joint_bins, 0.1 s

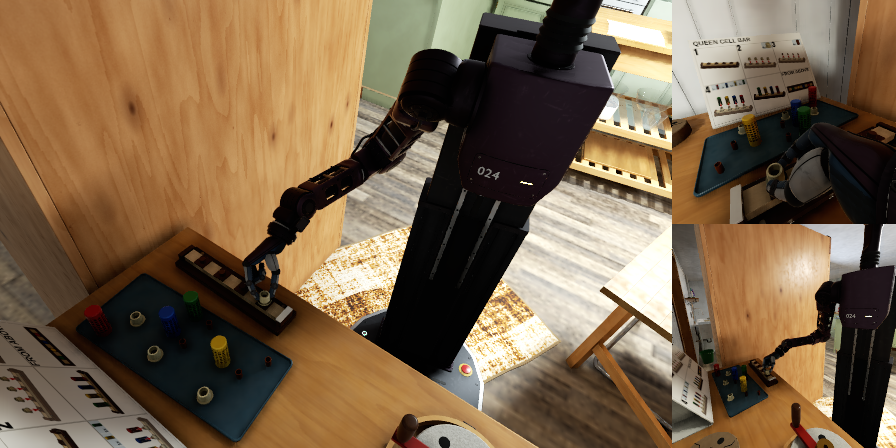R joints -37 13 35 115 49 -34 37, 308 -373 55, 61 41 -68, 56 -83 0, 8, tips 13 23 104, 13 51 105, 5 37 53, -9 36 47, -18 35 43. Torso joints 759. Base. Camera 742 -116 739, -70 -19 -69, -34 94 8

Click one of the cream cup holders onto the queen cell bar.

128 128 127 126 129 130 127 0 128 128 128 128 128 128 128 128 128 128 128 128 128 128 128 128 128 128 128
